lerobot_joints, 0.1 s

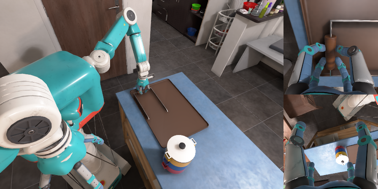R joints 116 44 -61 82 118 -115 -17, 404 -111 1263, 0 0 -100, 0 100 0, 126, tips 0 -73 123, 72 0 123, 0 72 123, -72 0 123. L joints 67 124 -122 134 -110 37 45, 146 513 823, 1 -1 -100, 95 31 1, 31, tips 0 21 124, 23 0 124, 0 -23 124, -21 0 124. Torso joints 438. Base. Camera 586 -119 1632, -39 55 -74, 81 59 2
{"right_j1.pos": 115.8, "right_j2.pos": 44.3, "right_j3.pos": -60.7, "right_j4.pos": 81.7, "right_j5.pos": 118.2, "right_j6.pos": -114.7, "right_j7.pos": -17.2, "right_grip.pos": 100, "right_thumb_x.pos": 0.0, "right_thumb_y.pos": -72.6, "right_thumb_z.pos": 123.2, "right_index_x.pos": 72.4, "right_index_y.pos": 0.0, "right_index_z.pos": 123.3, "right_middle_x.pos": 0.0, "right_middle_y.pos": 72.4, "right_middle_z.pos": 123.3, "right_ring_x.pos": -72.4, "right_ring_y.pos": 0.0, "right_ring_z.pos": 123.3, "left_j1.pos": 66.7, "left_j2.pos": 123.9, "left_j3.pos": -122.0, "left_j4.pos": 134.5, "left_j5.pos": -110.4, "left_j6.pos": 37.3, "left_j7.pos": 45.0, "left_grip.pos": 24, "left_thumb_x.pos": 0.0, "left_thumb_y.pos": 20.8, "left_thumb_z.pos": 124.2, "left_index_x.pos": 22.9, "left_index_y.pos": 0.0, "left_index_z.pos": 124.1, "left_middle_x.pos": 0.0, "left_middle_y.pos": -23.1, "left_middle_z.pos": 124.4, "left_ring_x.pos": -21.4, "left_ring_y.pos": 0.0, "left_ring_z.pos": 123.9, "t1.pos": 438.0, "forward.pos": 0.0, "left.pos": 0.0, "turn_left.pos": 0.0}

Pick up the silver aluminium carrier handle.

{"right_j1.pos": 115.9, "right_j2.pos": 43.8, "right_j3.pos": -60.9, "right_j4.pos": 81.1, "right_j5.pos": 118.1, "right_j6.pos": -114.8, "right_j7.pos": -17.4, "right_grip.pos": 100, "right_thumb_x.pos": 0.0, "right_thumb_y.pos": -72.5, "right_thumb_z.pos": 123.2, "right_index_x.pos": 72.3, "right_index_y.pos": 0.0, "right_index_z.pos": 123.3, "right_middle_x.pos": 0.0, "right_middle_y.pos": 72.3, "right_middle_z.pos": 123.3, "right_ring_x.pos": -72.3, "right_ring_y.pos": 0.0, "right_ring_z.pos": 123.3, "left_j1.pos": 66.4, "left_j2.pos": 122.2, "left_j3.pos": -123.0, "left_j4.pos": 133.2, "left_j5.pos": -111.4, "left_j6.pos": 35.8, "left_j7.pos": 46.1, "left_grip.pos": 12, "left_thumb_x.pos": 0.0, "left_thumb_y.pos": 13.8, "left_thumb_z.pos": 120.2, "left_index_x.pos": 12.9, "left_index_y.pos": 0.0, "left_index_z.pos": 119.1, "left_middle_x.pos": 0.0, "left_middle_y.pos": -11.1, "left_middle_z.pos": 118.4, "left_ring_x.pos": -12.4, "left_ring_y.pos": 0.0, "left_ring_z.pos": 118.9, "t1.pos": 437.7, "forward.pos": 0.0, "left.pos": 0.0, "turn_left.pos": 0.0}
